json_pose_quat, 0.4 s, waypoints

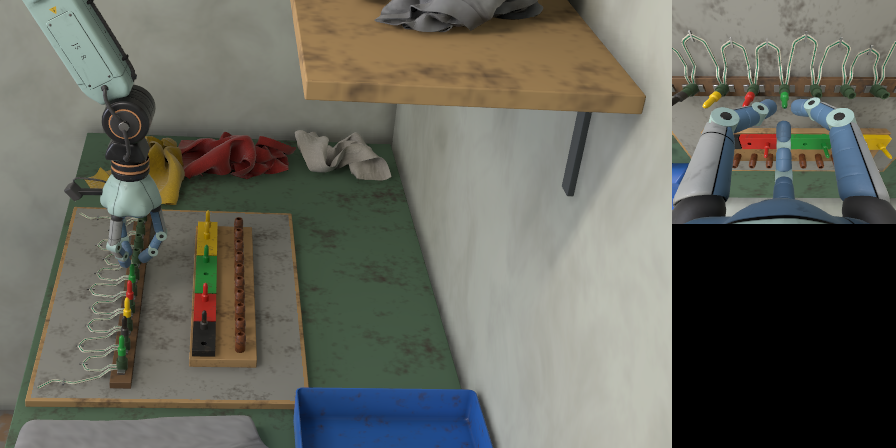R 449 -41 905, 1 0 -100, 51 86 0, 20, tips 0 -18 147, 16 9 147, -16 9 146. Base. Camera 556 -1576 1861, 13 86 -50, 99 -10 8
{"arm": {"position": [0.449, -0.041, 0.905], "rotation": [0.005, 0.263, 0.965, 0.000], "gripper": 0.020, "thumb": [0.000, -0.018, 0.147], "index": [0.016, 0.009, 0.147], "middle": [-0.016, 0.009, 0.146]}, "base": [0.000, 0.000, 0.000]}

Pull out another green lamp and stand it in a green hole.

{"arm": {"position": [0.448, -0.040, 0.883]}}
